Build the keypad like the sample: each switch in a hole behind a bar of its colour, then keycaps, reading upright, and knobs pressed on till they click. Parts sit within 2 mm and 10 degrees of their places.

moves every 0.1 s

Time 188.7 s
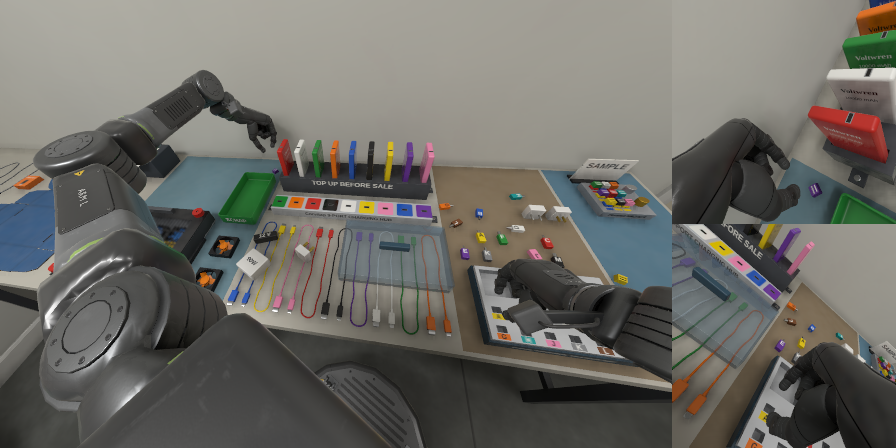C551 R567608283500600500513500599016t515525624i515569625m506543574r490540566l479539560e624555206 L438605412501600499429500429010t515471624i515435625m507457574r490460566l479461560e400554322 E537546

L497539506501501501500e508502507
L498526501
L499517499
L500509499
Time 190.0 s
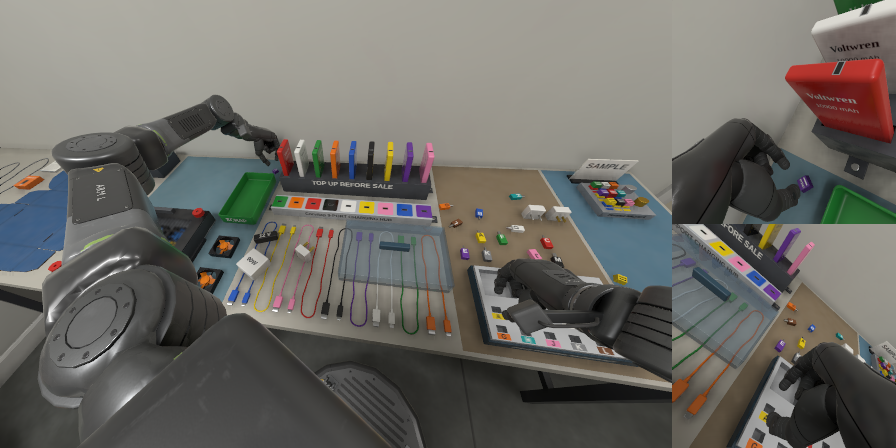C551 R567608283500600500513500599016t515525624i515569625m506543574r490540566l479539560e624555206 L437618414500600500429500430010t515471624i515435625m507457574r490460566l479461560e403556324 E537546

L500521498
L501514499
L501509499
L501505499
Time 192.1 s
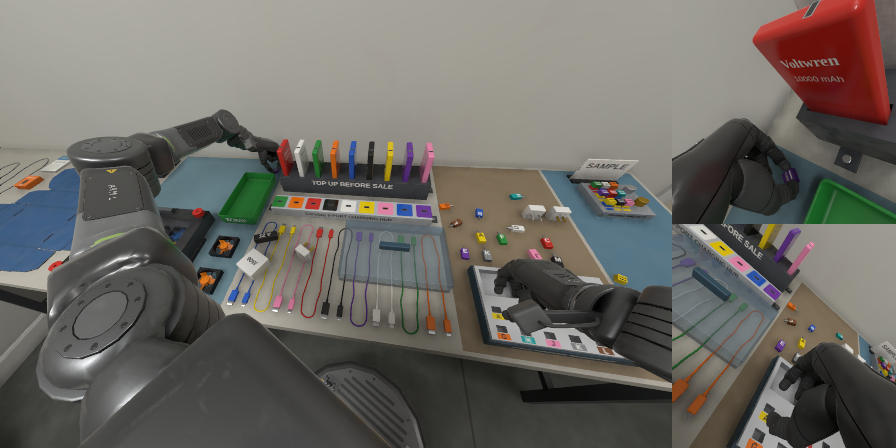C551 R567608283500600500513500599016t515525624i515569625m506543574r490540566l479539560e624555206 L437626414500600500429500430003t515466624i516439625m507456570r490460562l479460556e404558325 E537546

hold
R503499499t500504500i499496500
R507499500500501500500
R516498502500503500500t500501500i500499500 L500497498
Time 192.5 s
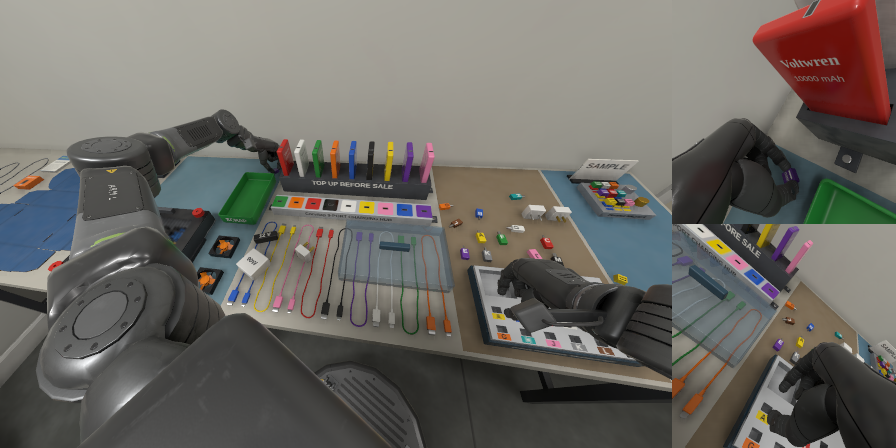C551 R569608284500600500514500599012t515528624i515566625m506543574r490540566l479539560e624555205 L437626414500600500429500430003t515466624i516439625m507456567r490459560l478460555e404558325 E537546

R527498505500505500500t501504499i501496499m500500499r500500499l500500499 L500496498
R541497508500507500500t500501500i500499500m500501500r500501500l500499500 L500493499
R553497511500509500500t500502500i500497500r500500499 L501488499
R562496513501511500500t500503499i500496499m500500498r500500498l500500498 L501476499
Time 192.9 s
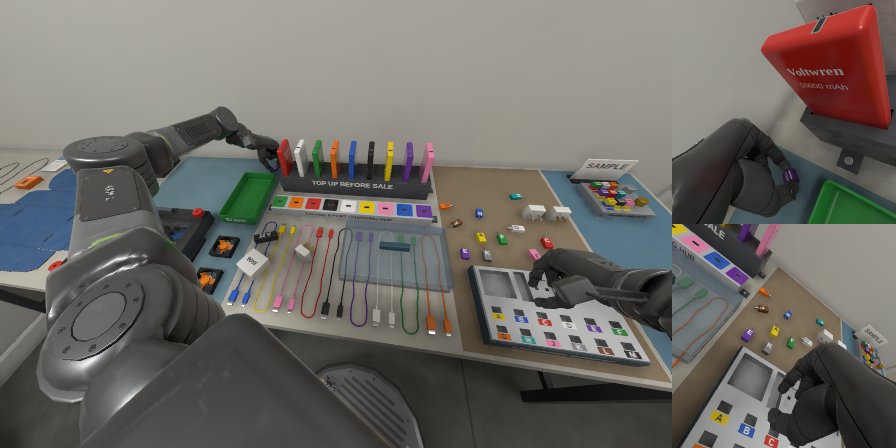C551 R583607287500600500522500597010t515529624i515564625m507544574r490540566l479539559e625555198 L437624414500600500429500430003t515466624i516439625m507456567r490459560l478460555e404558325 E537546

R565497513501511500500t500504499m500500497r500500497l501500497e501497484 L501462499
R564496513500511500500t500500501i500499500m500500501r500500501l500501500 L501448499
R564496513500511500500t500502500i500498500m499500500r500501500l501500500 L500437498
R565496513500511499500m500500498r500501498l500501499 L506431495
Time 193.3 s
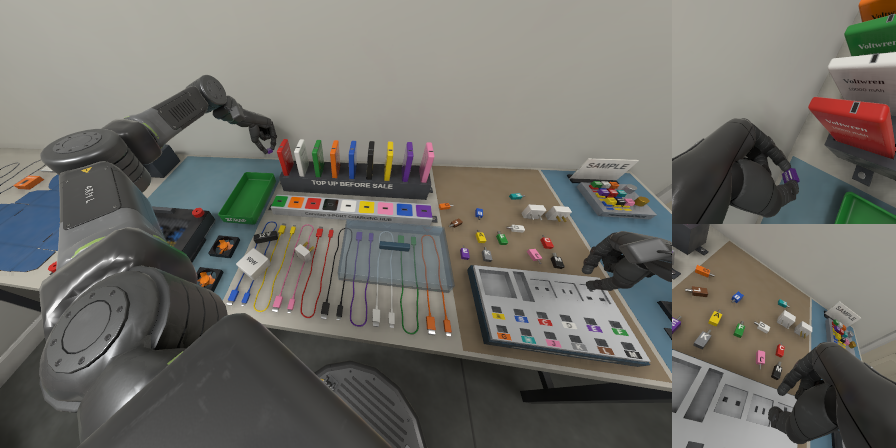C551 R609606292499600500537501593006t515531624i516561625m506544573r490540565l479539558e625554194 L437605414500600500429500430003t515466624i516439625m507456567r490459560l478460555e401554323 E537546

R565496513501512499500t500498501i500503501m500500501r500500501l500500501 L517432489500501500500e498486498
R563496513501511500500 L532441480500502500500e499488499
R562496513500511500500m500500502r500500502 L545453472500503500500e499491498
R554498510500509499500t500499500m500500501r500500501 L553468467499503500500e500496499
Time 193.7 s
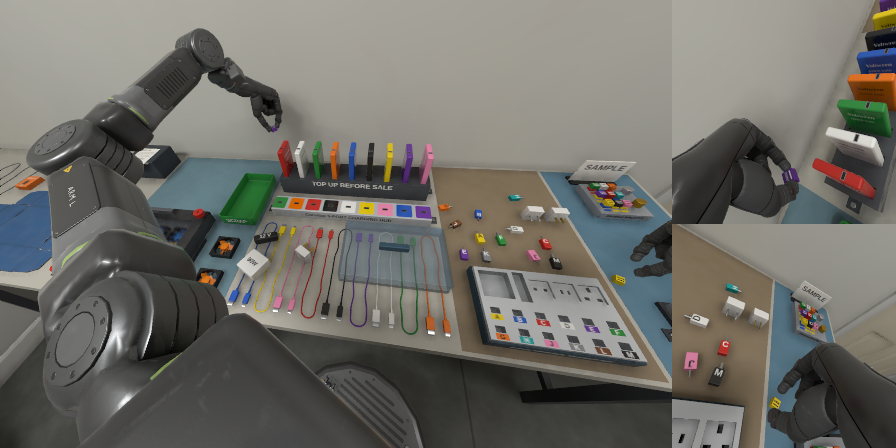C551 R635606298499600500551501586009t515530625i516564625m506544574r490540565l479539559e625554198 L449583407500600500428500431003t515466624i516439625m507456567r490459560l478460555e401551323 E537546

R542497509500508499500 L558478464499503500500e502496501
R526497505501505499500 L560488463500503500500e505496503
R511497502 L561495462500503500500e507494504
L561499461500503499500
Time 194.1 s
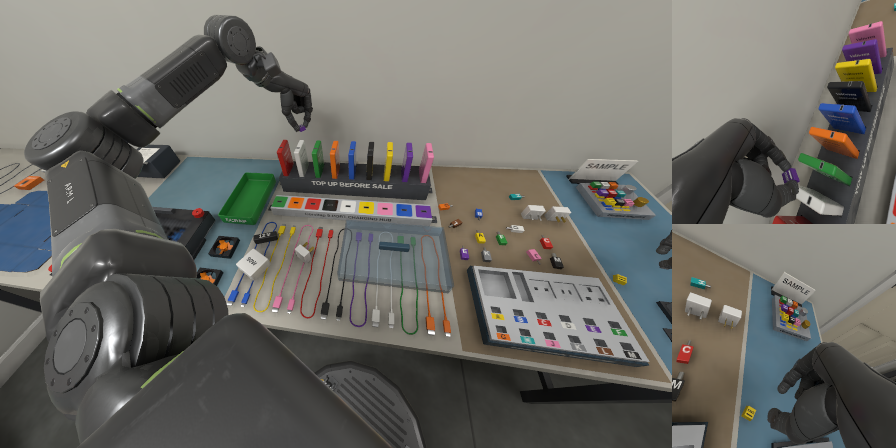C551 R647604300500600500557500582009t515530624i516564626m507543574r490540566l479539559e624554201 L475577391499600500425500434003t515466624i516439625m507456567r490459560l478460555e402548323 E537546

L561502461500503499500
L562506462500503500500
L561509463499503500500e522489514
L561511463499504499500e528486516
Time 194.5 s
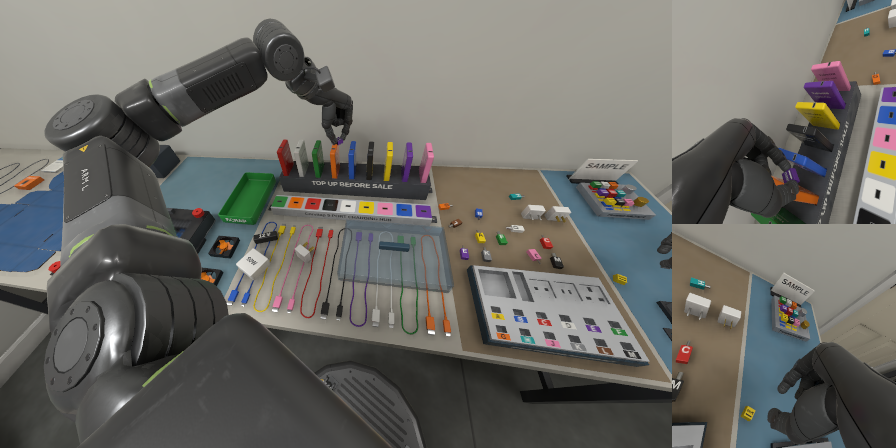C551 R647604301500600500557500582009t515529624i516564626m507543574r490540566l479539559e624554201 L496579378499600500422500437003t515466624i516439625m507456567r490459560l478460555e409545328 E537546

L559512463
L560514462500503500500
L559515463500503500500
L560517463500503500500
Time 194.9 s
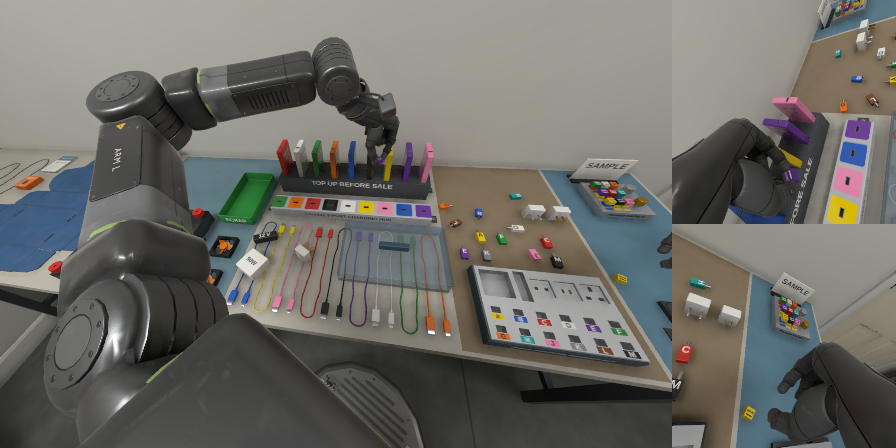C551 R646604300500600500557500582009t515529624i516564626m507543574r490540566l479539559e624554201 L523586361499600500419499441003t515466624i516439625m507456567r490459560l478460555e423541335 E537546

L559518464500503499500e549493515
L559519463500503499500e554492513
L558520464500503499500e558495509
L558521464500503500500e560501507
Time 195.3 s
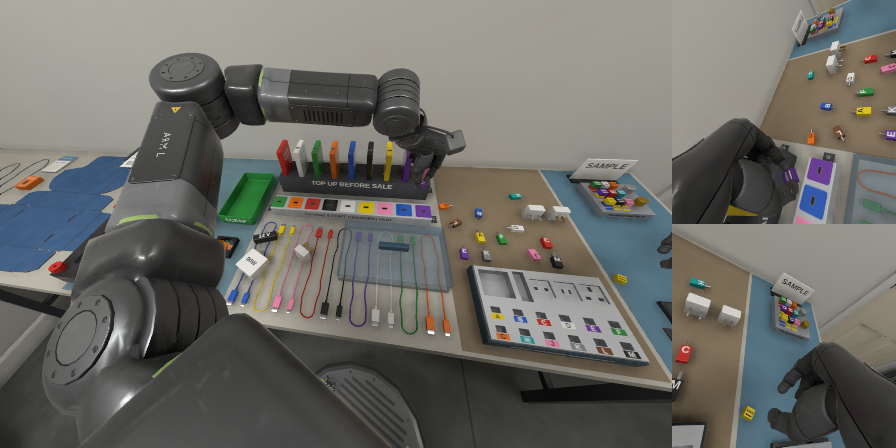C551 R646604300500600500557500582009t515529624i516564626m507543574r490540566l479539559e624554201 L547594347500600500417500444003t515466624i516439625m507456567r490459560l478460555e444538340 E537546

Re500499501 L557523464500503500500e562505503
L557523465500503499500e564507498
L557523465500503499500t502495499m500500499r500499499l500500499e564509493
L555527465500503499500e562516490
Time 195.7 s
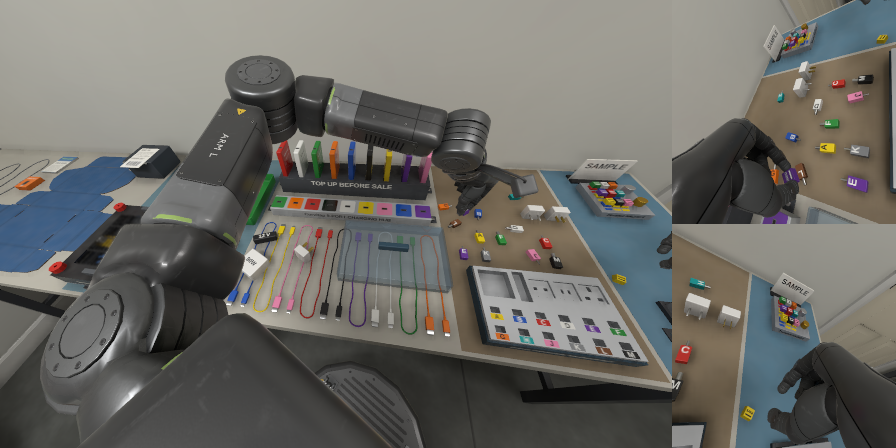C551 R646604301500600500557500582009t515529624i516564626m507543574r490540566l479539559e623554201 L567603335499600500415499448003t515466624i516439625m507456567r490459560l478460554e469540339 E537546

L555528465500503499500e562518485
L552528468501502499500
L548528470501502499500
L539526475500502499500
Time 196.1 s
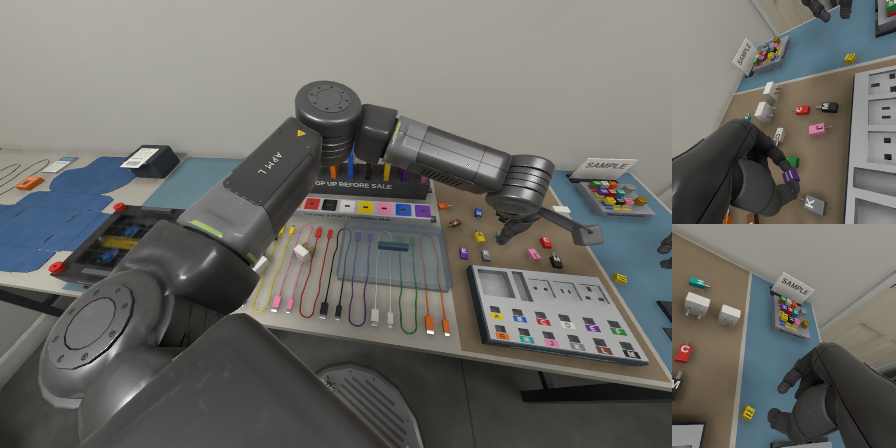C551 R646605300500600500557500582009t515529624i516564626m507543574r490540566l479539559e623554201 L588614321499600500413499451003t516466624i516439625m507456566r490458559l478460554e492548332 E537546

L529522482
L517518490e520512488
L507515496501501500500t500495499
L502512499
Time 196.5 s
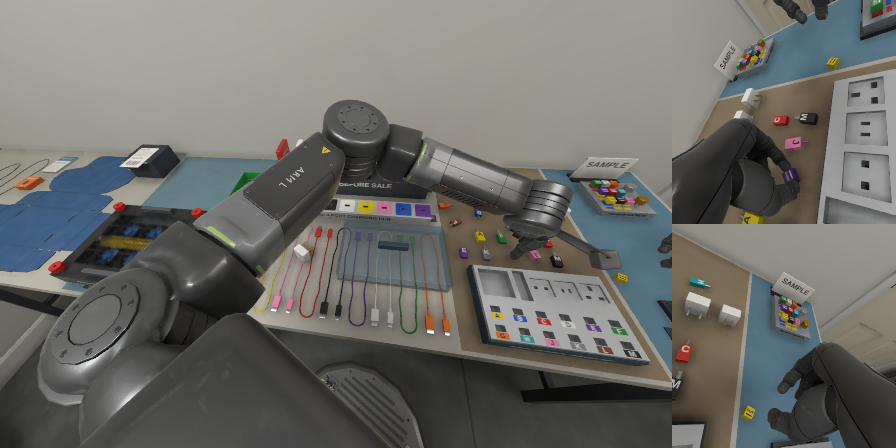C551 R646604300500600500557500582009t515529624i516564626m507543574r490540566l479539559e623553201 L597623316499600500412499452003t516466624i516439625m507456566r490458559l478460554e501553327 E537546

L499508500
L499505500
hold
hold
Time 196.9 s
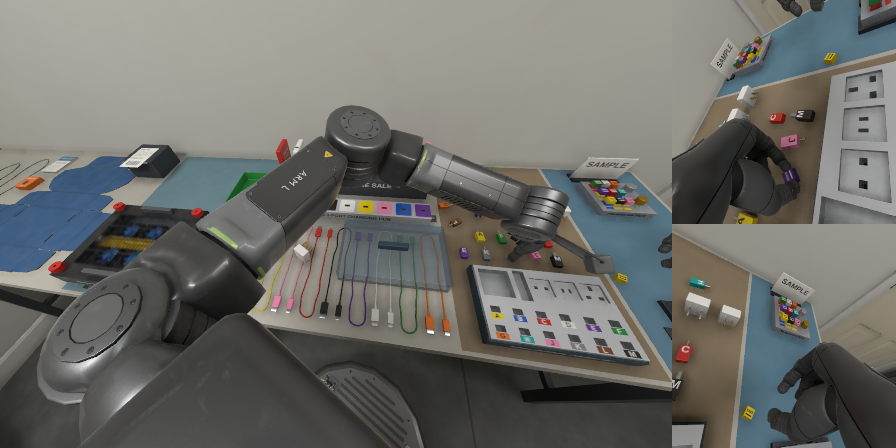C551 R646604300500600500557500582009t515529624i516564626m507543574r490540566l479539559e623553201 L597625316500600500412500452003t516466624i516439625m507456566r490458559l478460554e502555327 E537546

L498499500
hold
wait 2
R498498500 Lt499495498
R497498500 L497498501
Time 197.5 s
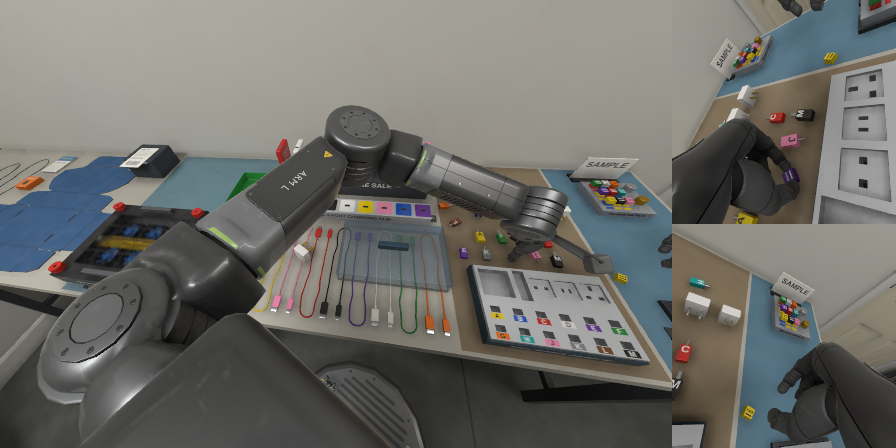C551 R646604300500600500557500582009t515529624i516564626m507543574r490540566l479539559e623553201 L597625316500600500412500452003t516466624i516439625m507456566r490458559l478460554e502555327 E537546

hold
hold
L499499500
hold
E499500
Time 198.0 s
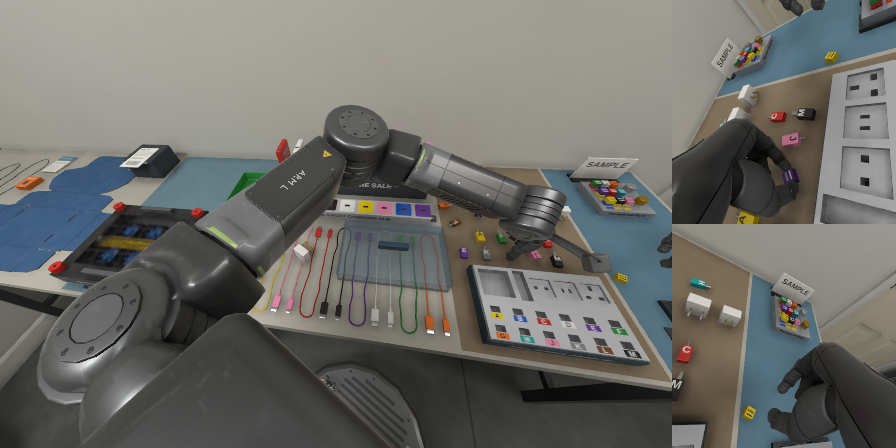C551 R645604300500600500557500582009t515529624i516564626m507543574r490540566l479539559e623553201 L596625316500600500412500452003t515466624i516439625m507456566r490458559l478460554e501555327 E537546

E486499
E461497
E428494
E395491
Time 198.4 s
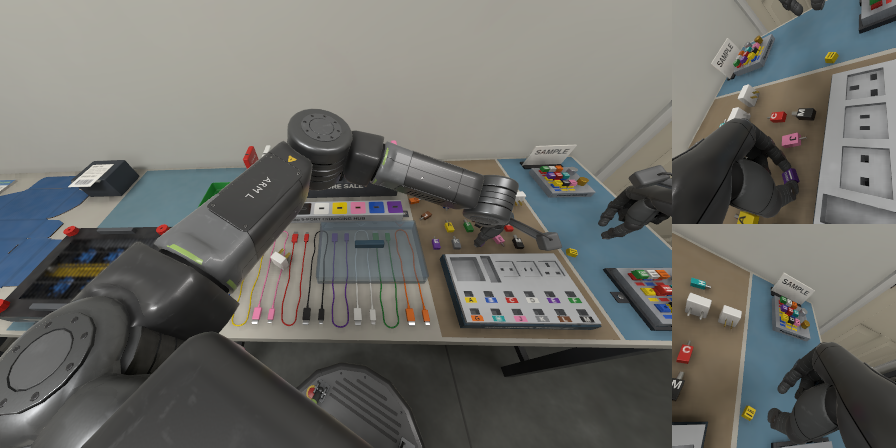C551 R630604326500600500541500591009t515529624i516564626m507543574r490540566l479539559e626554224 L579625332499600500422500437003t515466624i516439625m507456566r490458559l478460554e483555326 E527545

E370489
E356487
E354487
E364488
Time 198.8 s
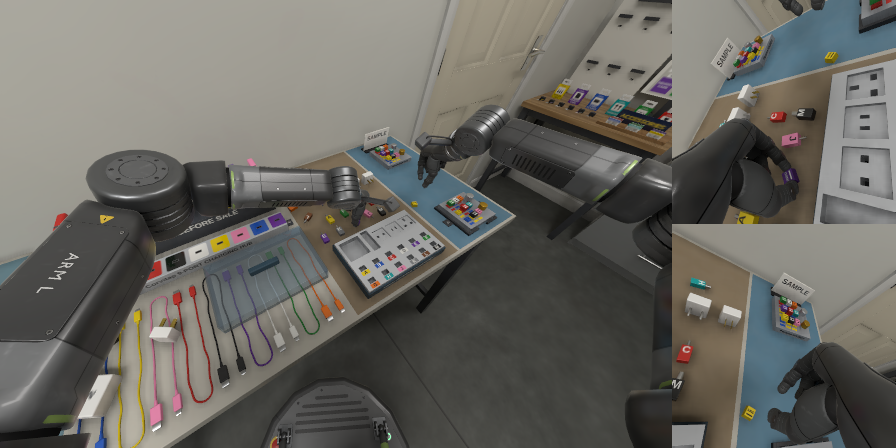C548 R552605382500600500483500599009t515529624i516564626m507543574r490540566l479539559e606554296 L506626358500600500471500404003t515466624i516439625m507456566r490458559l478460554e431556299 E492542

E385490
E416493
hold
hold
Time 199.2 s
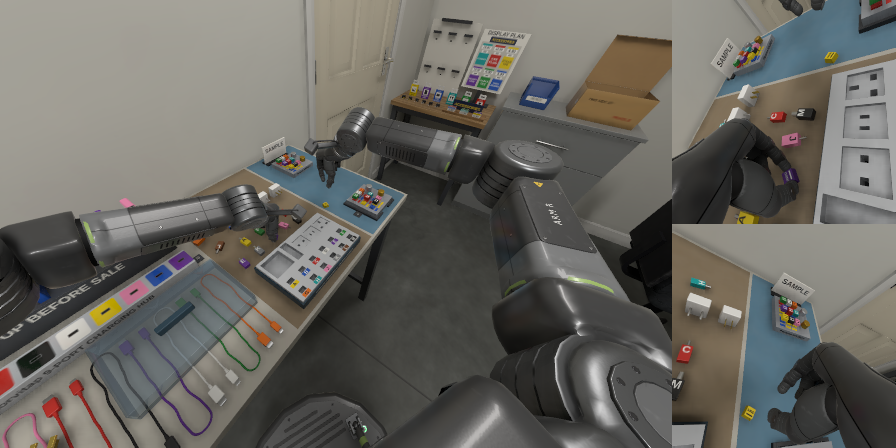C546 R496606390500600500450500587009t515529624i516564626m507543574r490540566l479539559e576555328 L461627353500600500505500400003t515466624i516439625m507456566r490458559l478460554e411557272 E472540

hold
hold
hold
hold
Lt502495499
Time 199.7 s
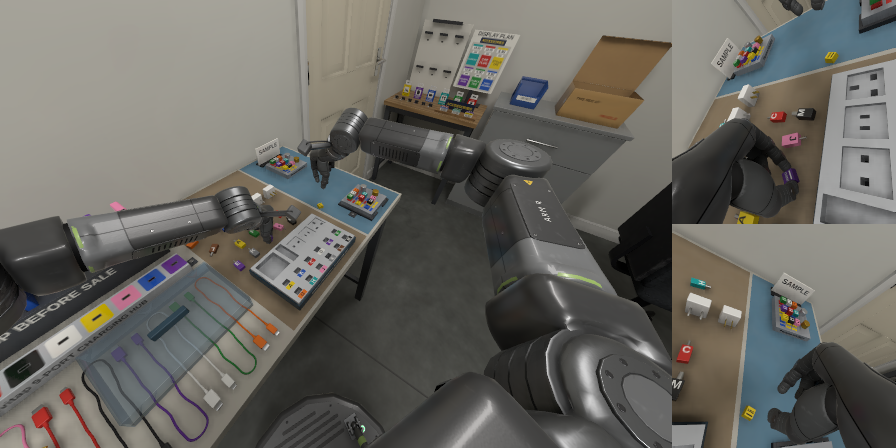C546 R494606390500600500449500586009t515529624i516564626m507543574r490540566l479539559e575555329 L459627352500600500507500400003t515466624i516439625m507456566r490458559l478460554e410557270 E471540

R499500498 Lt501497499i500504499
R499505498 Lt500499500i500501500
R499514498 Lt499501500i500499500
R500526499 L500497500t499501500i500498500
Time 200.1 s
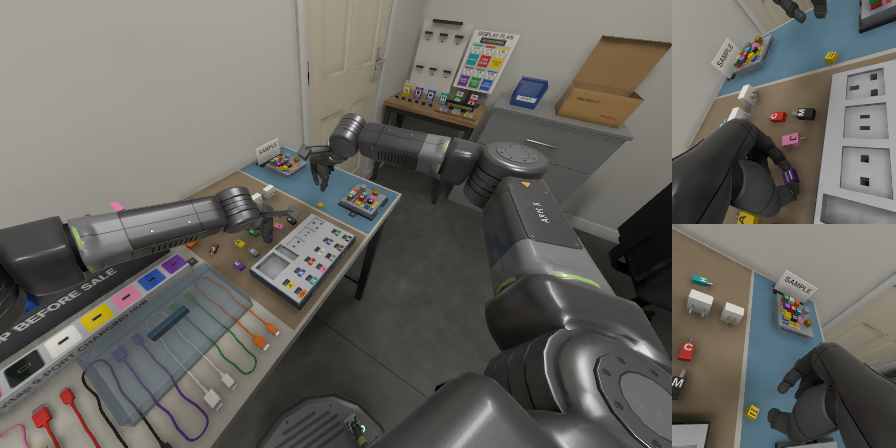C546 R494610390500600500449500586009t515529624i516564626m507543574r490540566l479539559e575557329 L459627352500600500507500400005t515467624i515438625m507456566r490458559l478460554e410557270 E471540

R500534499 L500495500t500502500i500498500
R500535499 L500490500i500498500
R500529499 L497486496500499499500t500502500m500500501r500500501l500500501
R500522498e496507501 L490480488500498499500t500502500m500500502r500501503l500500502
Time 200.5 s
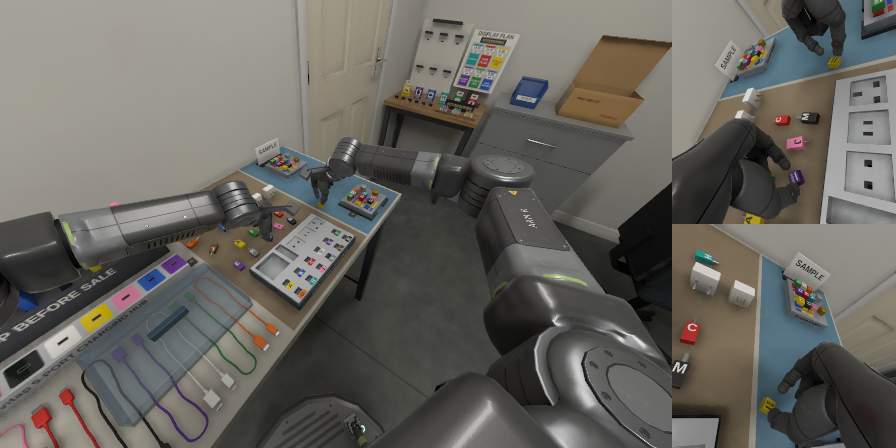C546 R494623390500600500449500586009t515529624i516564626m507543574r490540566l479539559e574562329 L459623352500600500508500400008t515469624i516436625m507456567r490458559l478460554e410555270 E471540

R499515498 L479478476500496500500m499499504r500502503
R499509498 L468477463500494500500m499499504r500502504e465481473
R500506498 L459481453500493500500t500501500l500500502e459480464
R500503499 L455483448500492500500m500500502r500500502e458482458
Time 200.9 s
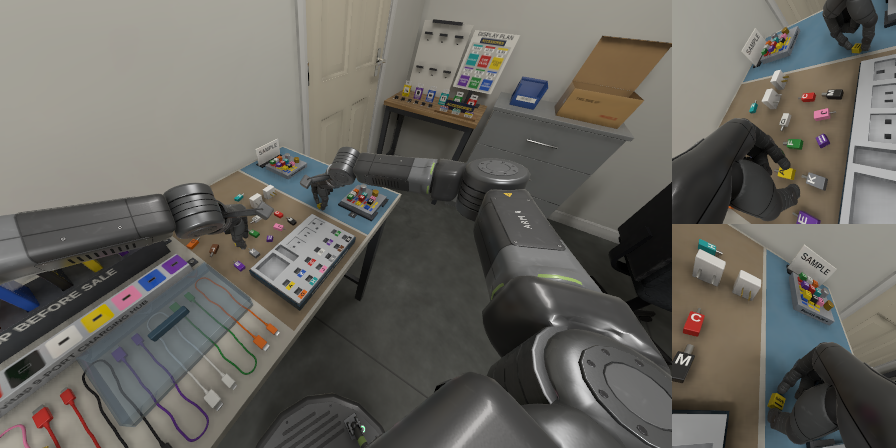C546 R494628390500600500449500586009t515529624i516564626m507543574r490540566l479539559e574564329 L446616338500600500516500401010t515470624i516436625m506455571r490461564l478460556e397549260 E471540

L455486448500492500500m500500502r500500502e460487454
L455488447499492500500r500499502l501501503e463491451
L454489447499492500500m500500502e465492446
L454490447499492500500
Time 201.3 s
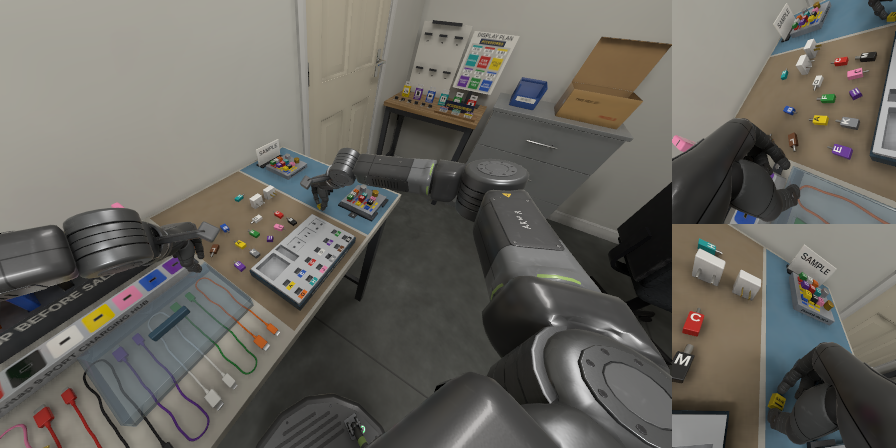C546 R494628391500600500449500586009t515529624i516564625m507543574r490540566l479539559e574564330 L428611317500600501527501404010t515471624i516436625m506456573r490460566l479461559e381544241 E471540

Ri499501500 L454491447499492500500
L453491447499492500500m500501501
L453492447499492500500e482502432
L454492447499492500500e488503430
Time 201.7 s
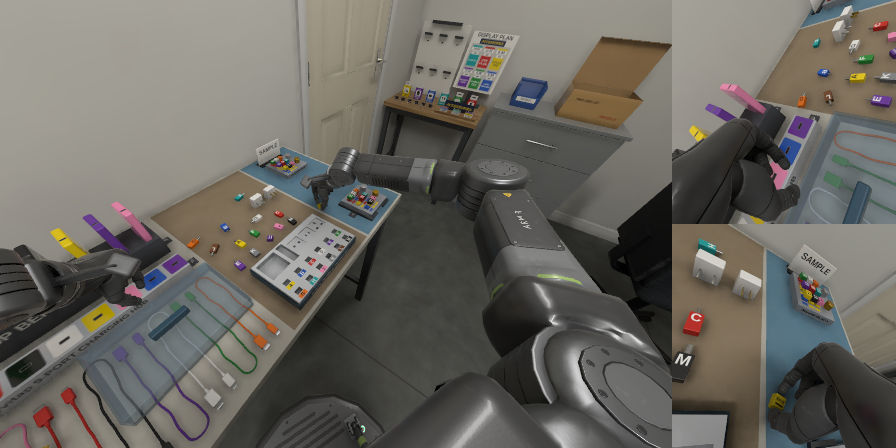C546 R494628391500600500449500586010t515530624i515564625m507543574r490540566l479539559e574564330 L409608297500600501537500407010t515471624i516436625m506457574r490460566l479461560e371545215 E471540

L455492448499492500500
L454492448499492501500
L454493447499491501500
L455492447500491500500
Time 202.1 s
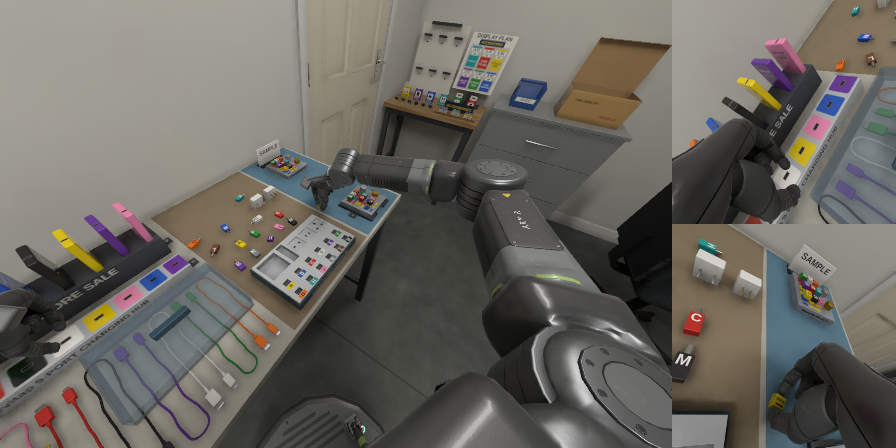C546 R494628391500600500449500586010t515530624i515565625m507543574r490540566l479539559e574564330 L391605277500600500548500412010t515471624i516436625m506457574r490460566l479461560e371551185 E471540

L456493448500492500500
L455493449500492500500
L454493448499492501500e528527445
L456494449499492500500e529529452
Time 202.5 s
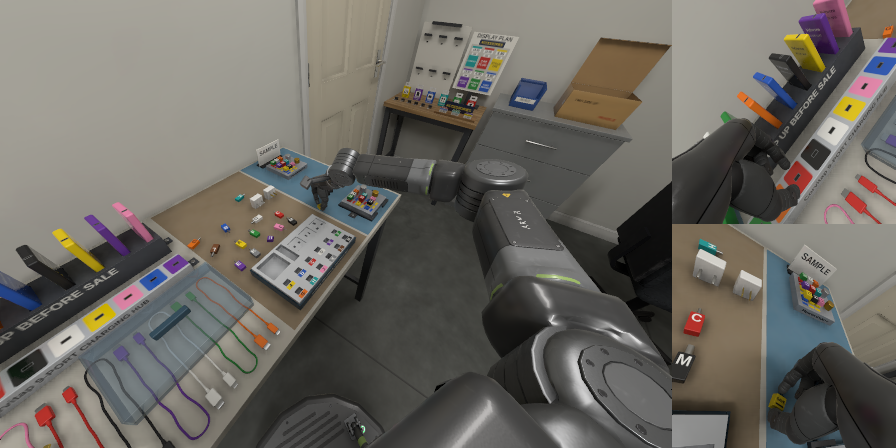C545 R494628391500600500449500586010t515530624i515565625m507543574r490540566l479539559e573564330 L375603259500600500556500417010t515471624i516436625m506457574r490460566l479461560e379561160 E471540

L460495453499493500500
L468495463500494500500
L477496473500496501500
L489498487
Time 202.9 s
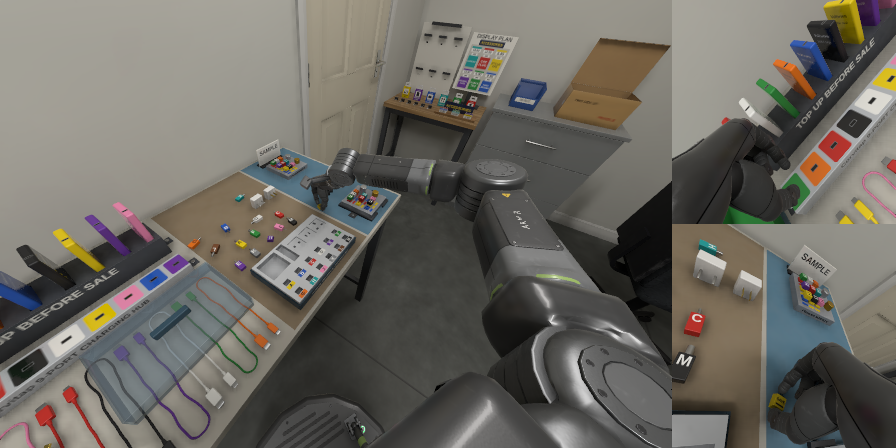C545 R494628391500600500449500586010t515530624i515565625m507543574r490540566l479539559e573564331 L360601243500600501563500422010t515471624i516436625m506457574r490460566l479461560e389569148 E471540

L497499496499499500500
hold
hold
hold
hold
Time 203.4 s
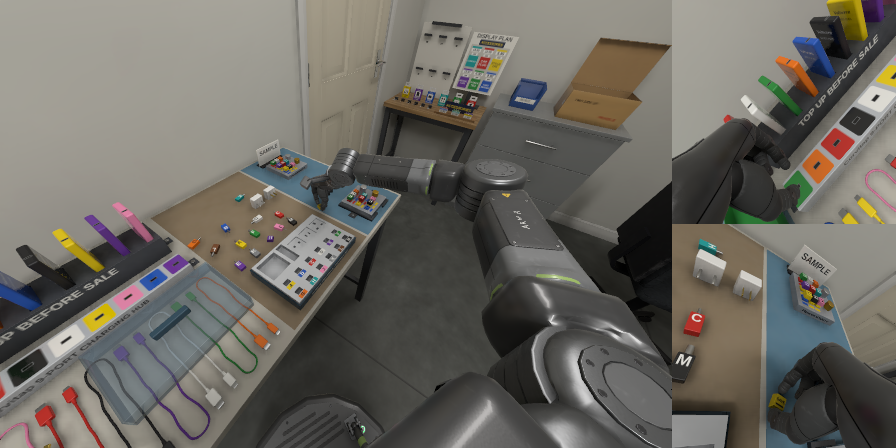C545 R494628391500600500449500586010t515530624i515565625m507543574r490540566l479539559e573564330 L360601242501600500564500423010t515471624i516436625m506457574r490460566l479461560e389569147 E471540

L502499500
R502499501 L503499501
hold
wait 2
Rt500504500i501496500
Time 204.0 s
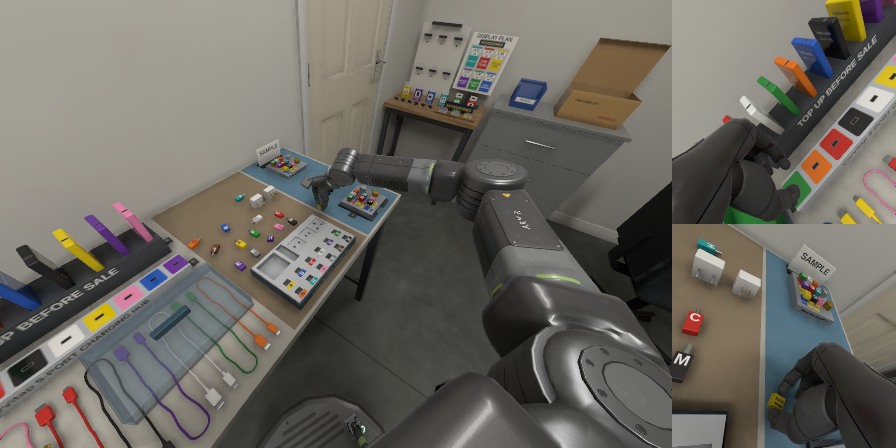C545 R494628391500600500449500586010t515530624i515565625m507543574r490540566l479539559e573564330 L361602243500600500563499423010t515471624i516436625m506457574r490460566l479461560e389569148 E471540

Rt500505500i501495500
Rt500505500i501495500
Rt500505500i500495500
Rt500503499i500496499
Rt501505498i501494498m500500497r500500497l500500498
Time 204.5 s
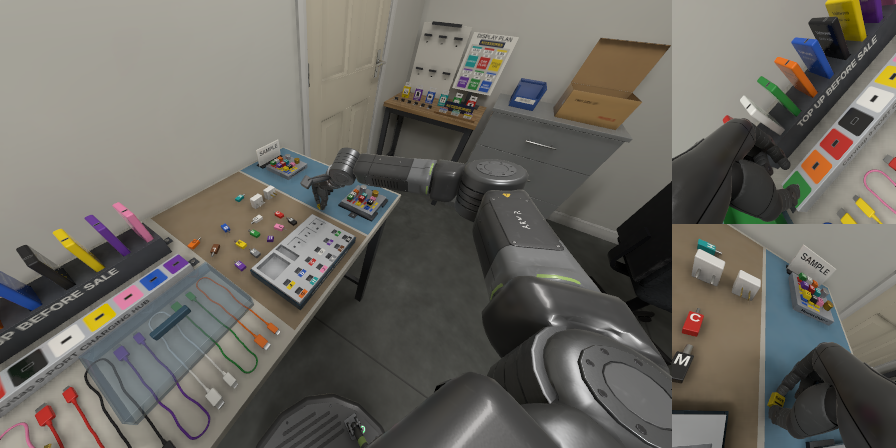C545 R494628391500600500449500586004t515533625i515561626m507543574r490540566l479539559e573564330 L361602243500600500563500423010t515471624i516436625m506457574r490460566l479461560e389569148 E471540

hold
Rt501509498i501492498m500500497r500500497l501500497
Rm500500497r500500497
Rt500508498i501493498m500500497r500500497l501501498
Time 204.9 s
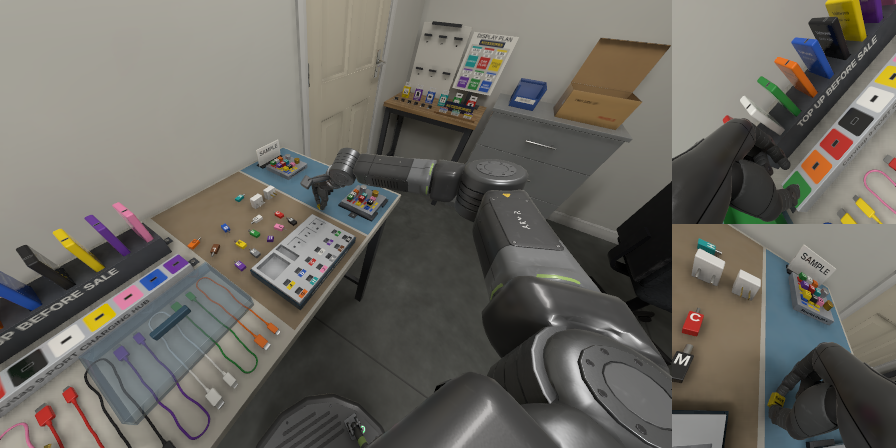C545 R494628391500600500449500586003t515534625i516560626m507544570r490540562l479539556e573564330 L361602243500600500563500423010t515471624i516436625m506457574r490460566l479461560e389569148 E471540

hold
Rm500500497r500501498l500501498
hold
hold
R501498500
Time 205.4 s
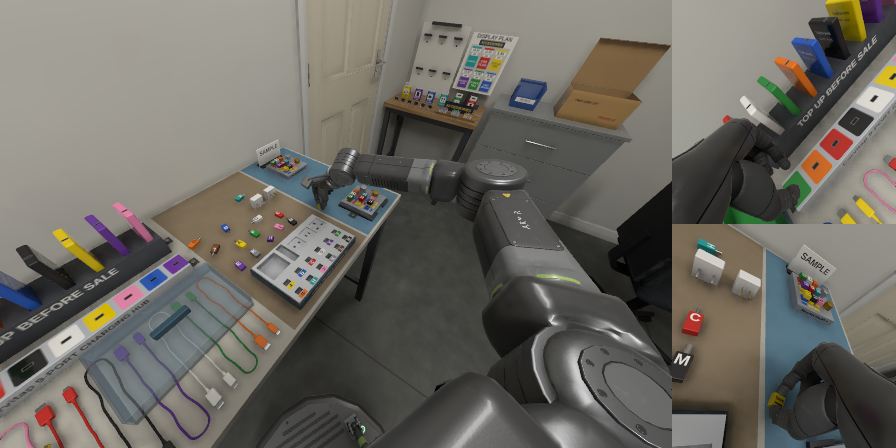C545 R494628391500600500449500586003t515534624i516560626m507544567r490541560l479541554e573564330 L361602243500600500563500423010t515471624i516436625m506457574r490460566l479461560e389569148 E471540

R501497500
R502493499
R503489499500499500500
R515482498500495500500
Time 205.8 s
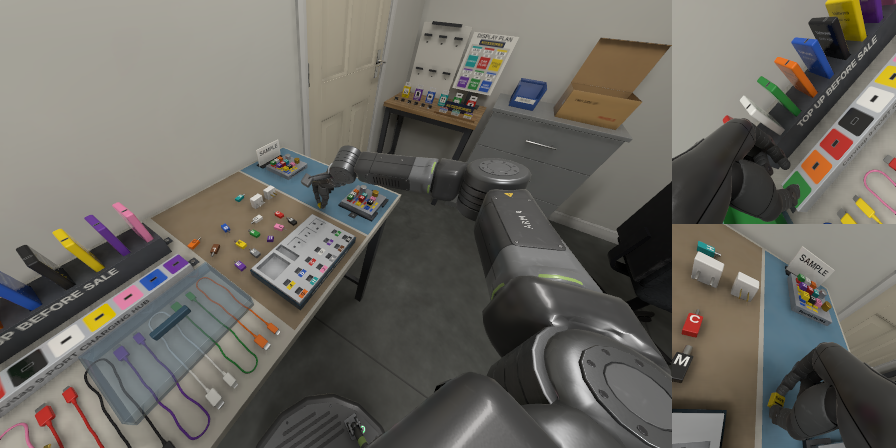C545 R495627391500600500449500586003t515534624i516560626m507544567r490541560l479541554e574564330 L361602243501600500563500423010t515471624i516436625m506457574r490460566l479461560e389569148 E471540

R531477496500490500500
R550475494500485500500
R563476493499480500500
R566481493499479500500
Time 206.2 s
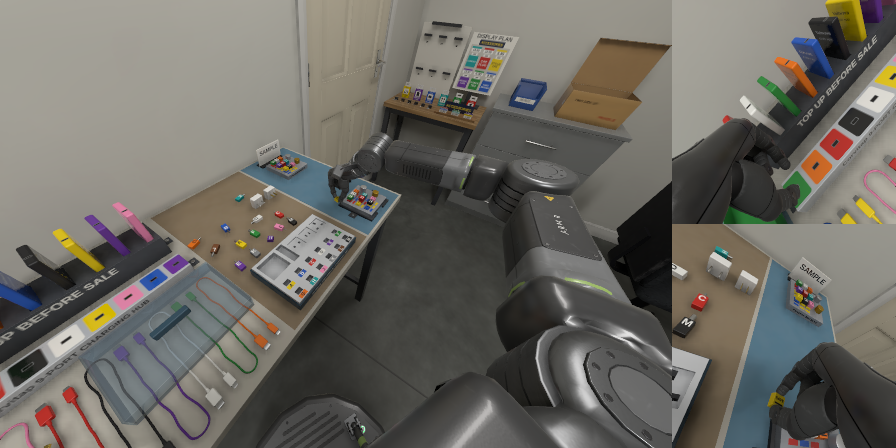C545 R508618389500600500436500577003t515534624i516560626m507544567r490541560l479541554e590561324 L361602243501600500563499423010t515471624i516436625m506457574r490460566l479461560e389569148 E471540

R559489493500481501500
R546497494500485500500
R532503496500489500500
R517508498499493500500
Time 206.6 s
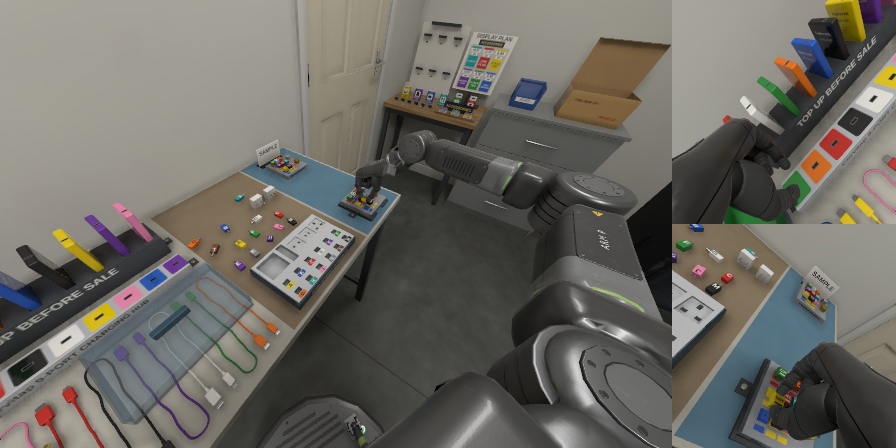C545 R531615387500600501419499558003t515534624i516560626m507544567r490541560l479541554e601561315 L360601243500600500563500423010t515471624i516436625m506457574r490460566l479461560e388569148 E471540

R508510499
R501507500
R500503500
Rt502508498
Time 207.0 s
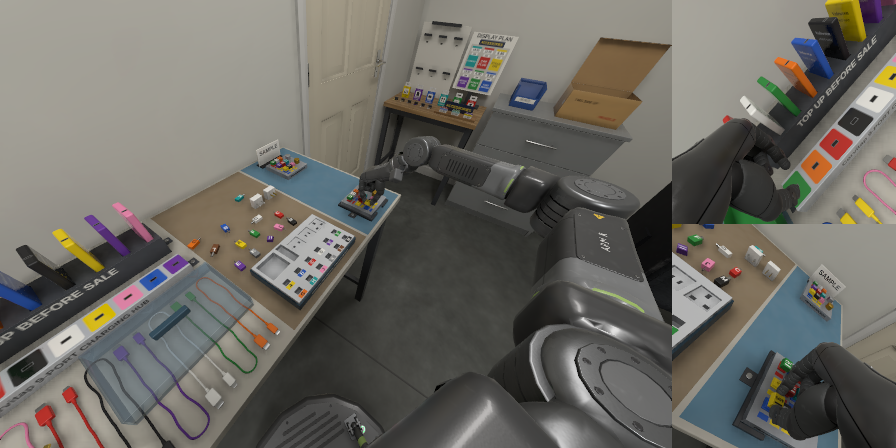C545 R533618386500600500417500556003t515534624i516560626m507544567r490541560l479541554e602562315 L360601243500600500564500423010t515471624i516436625m506457574r490460566l479461560e388569148 E471540

hold
L500499500
hold
hold
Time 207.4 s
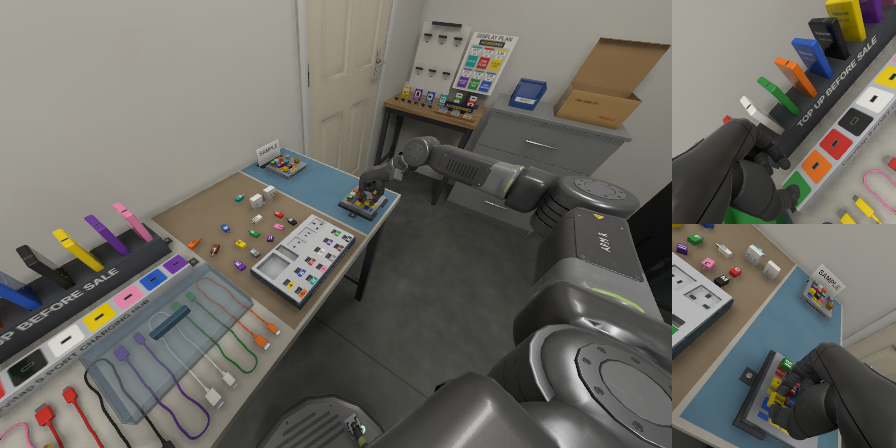C545 R533618386500600500417500556003t516534625i516560626m507544567r490541560l479541554e602562315 L360601243500600500563500423010t515471624i516436625m506457574r490460566l479461560e388569148 E471540

R499499500
hold
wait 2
R500500501
R500501501
